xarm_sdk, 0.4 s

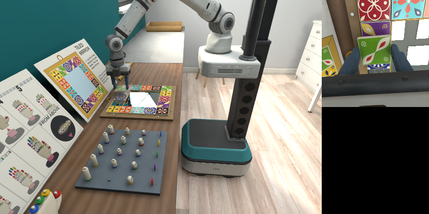R 583 343 59, -1 -1 -100, -100 -2 1, 55. Base. Camera 262 1230 502, 11 -84 -53, -99 -11 -3
arm.set_servo_cartesian([583.5, 343.0, 58.8, 179.6, -0.4, -88.6])
arm.set_gripper_position(425)
base.move(0.0, 0.0, 0.0)

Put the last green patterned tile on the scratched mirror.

arm.set_servo_cartesian([580.5, 431.1, 49.5, 179.8, -0.4, -89.6])
arm.set_gripper_position(363)
base.move(-0.1, 0.0, 0.0)
